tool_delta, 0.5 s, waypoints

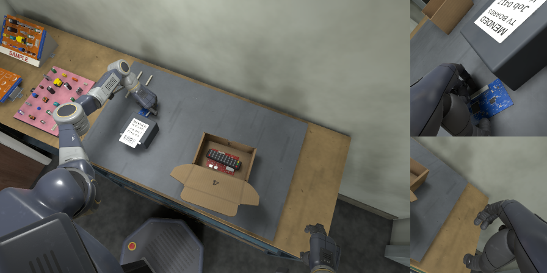R 297 816 1, 5 99 12, 39 -14 91, 52, tips 15 13 125, 24 80 125, 7 80 125, -10 41 66, -22 39 60. L -261 1076 570, 0 100 0, -82 0 58, 37, tips 16 -10 109, 15 -81 110, 6 -43 74, -10 -40 66, -22 -39 59. Base. Camera 1949, 0 93 38, 100 0 0

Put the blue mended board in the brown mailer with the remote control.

R500500500500500500499t500500500i500500500m500500500r500500500l500500500 L500503501500500500498t499497501i500500501m500500500r500500500l500500500 B500500500
